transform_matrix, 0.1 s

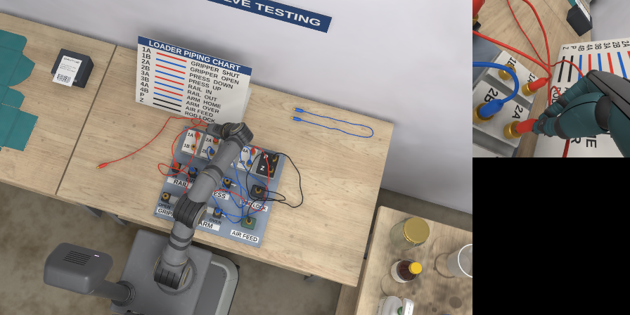R 565 13 99, 9 -2 -100, 24 97 0, 0, tips 15 33 106, 14 45 106, 6 37 56. Base. Camera -35 -222 1957, 28 7 -96, 30 -95 2
matrix: -0.966 0.243 0.091 0.565 0.242 0.970 -0.018 0.013 -0.092 0.004 -0.996 0.099; gripper: 0.000; thumb: 0.015 0.033 0.106; index: 0.014 0.045 0.106; middle: 0.006 0.037 0.056
base: 0.000 0.000 0.000

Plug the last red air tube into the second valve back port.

matrix: -0.966 0.243 0.086 0.565 0.243 0.970 -0.018 0.014 -0.088 0.003 -0.996 0.096; thumb: 0.013 0.043 0.103; index: 0.016 0.035 0.103
